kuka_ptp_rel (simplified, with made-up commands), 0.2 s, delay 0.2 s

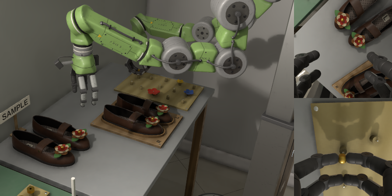R joints -10 33 14 43 145 110 -36, 621 -106 34, 0 0 -100, -99 -17 0, 8, tips 18 -13 130, 18 12 131, -18 7 130, -18 -7 130. L joints 39 -5 86 36 111 158 -139, 429 479 240, 0 0 -100, 85 -52 0, 77, tips 18 47 147, 18 -47 147, -18 -47 147, -18 47 147. Torso joints 772. Base. Camera -336 1298 883, 46 -73 -50, -82 -56 6

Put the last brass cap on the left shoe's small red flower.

R: PTP_REL {A1 -1.55, A2 -4.92, A3 4.17, A4 4.27, A5 -2.70, A6 5.09, A7 -1.13}
R: GRIP(5.1)
R: SET_index({index_x 0.0, index_y 1.2, index_z 0.4})
L: PTP_REL {A1 0.03, A2 -0.03, A3 0.05, A4 -0.01, A5 0.00, A6 0.01, A7 -0.04}
L: GRIP(77.9)
